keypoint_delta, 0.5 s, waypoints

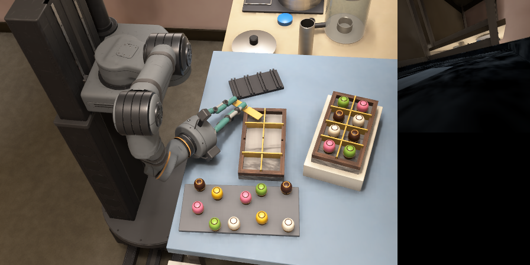R -19 1058 879, 66 19 72, -70 50 51, 24. Base. Camera 1947, -10 80 60, 99 12 0

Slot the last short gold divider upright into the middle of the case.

R500500500484511513518487488 B500500500
